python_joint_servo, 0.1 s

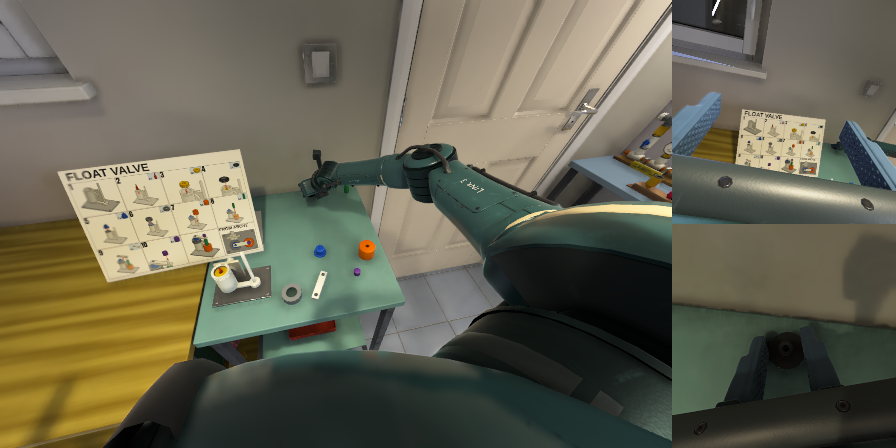R joints 75 29 -108 46 -113 22 40, 728 -300 23, 70 2 -71, 2 -100 0, 31. L joints 29 66 59 131 -79 90 20, 285 354 565, 92 -39 -7, -39 -92 -1, 110. Torso joints 406. Base. Head -30 45. Camera 99 -41 536, 61 -35 -71, -50 -86 0
right.servo_j([1.313, 0.512, -1.880, 0.811, -1.968, 0.389, 0.700])
right.gripper.move(0.031)
left.servo_j([0.511, 1.158, 1.021, 2.287, -1.371, 1.570, 0.346])
left.gripper.move(0.110)
torso.move(0.406)
base.move(0.000, 0.000, 0.000)
head.move(-0.528, 0.793)

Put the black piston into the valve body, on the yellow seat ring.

right.servo_j([1.313, 0.511, -1.879, 0.812, -1.978, 0.392, 0.712])
head.move(-0.526, 0.791)
